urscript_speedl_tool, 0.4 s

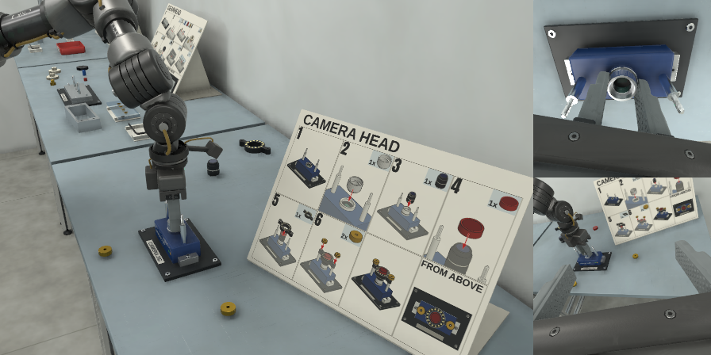R -317 241 427, 70 30 65, 67 6 -74, 110. L -175 528 856, 0 100 0, 20 0 -98, 29. Camera 1414, 0 45 89, 100 0 0

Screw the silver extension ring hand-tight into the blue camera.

speedl(in_tool([0.000, 0.000, 0.000, 0.00, 0.00, 0.00]), a=5) # right
rq_move(0) # right
speedl(in_tool([0.000, 0.002, 0.001, 0.00, 0.00, 2.20]), a=5) # left
rq_move(255) # left
